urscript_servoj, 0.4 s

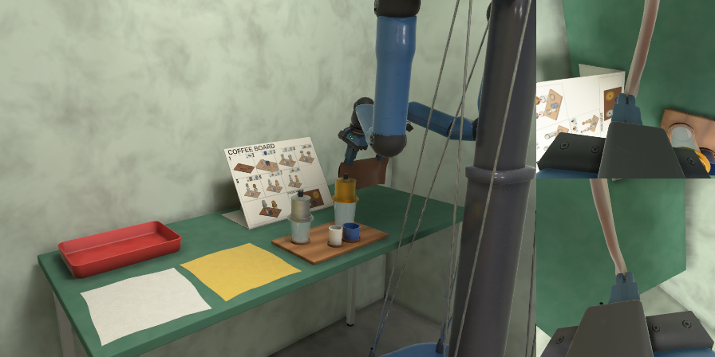R joints -24 -3 111 -6 -89 -73, 460 -77 196, 34 3 -94, 94 9 34, 2. L joints -25 -5 113 -10 -91 -61, 444 88 197, 34 3 -94, -94 -9 -34, 2. Torso joints 843. Base. Camera -866 1035 552, 88 -41 -26, -42 -91 -1
servoj([-0.4120, -0.0515, 1.9380, -0.1114, -1.5538, -1.2695]) # right
rq_move(250) # right
servoj([-0.4349, -0.0895, 1.9809, -0.1671, -1.5846, -1.0709]) # left
rq_move(250) # left
set_torso([0.843])
set_base([0.000, 0.000, 0.0000])

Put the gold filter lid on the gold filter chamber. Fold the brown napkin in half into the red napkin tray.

servoj([-0.4191, -0.0485, 1.9354, -0.1174, -1.5559, -1.2635]) # right
rq_move(255) # right
servoj([-0.4281, -0.0926, 1.9834, -0.1645, -1.5825, -1.0764]) # left
rq_move(252) # left
set_base([0.000, 0.007, 0.0039])
